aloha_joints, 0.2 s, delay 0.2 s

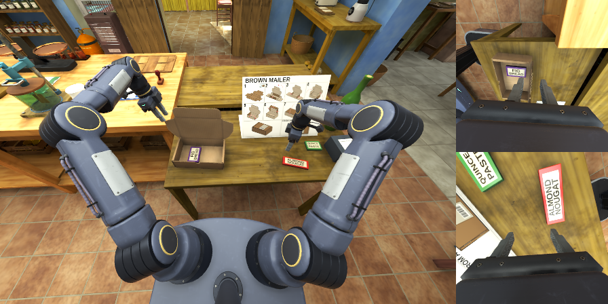R joints 10 44 2 77 -25 59 -65, 560 -301 82, 0 0 -100, -94 35 0, 77. L joints 21 44 20 50 -18 88 -96, 591 327 217, -1 -27 -96, 100 -1 -1, 34. Torso joints 585. Base. Head 2 54. Camera 47 3 704, 58 2 -82, 4 -100 0
[0.358, 0.766, 0.344, 0.868, -0.309, 1.539, -1.674, 0.31, 0.173, 0.766, 0.038, 1.337, -0.438, 1.031, -1.138, 0.70, 0.585, 0.000, 0.000, 0.000, 0.035, 0.950]

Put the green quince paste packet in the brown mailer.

[0.358, 0.766, 0.344, 0.867, -0.309, 1.539, -1.674, 0.31, 0.359, 0.852, 0.094, 1.083, -0.446, 1.134, -1.549, 0.70, 0.585, 0.000, 0.000, 0.000, 0.037, 0.950]
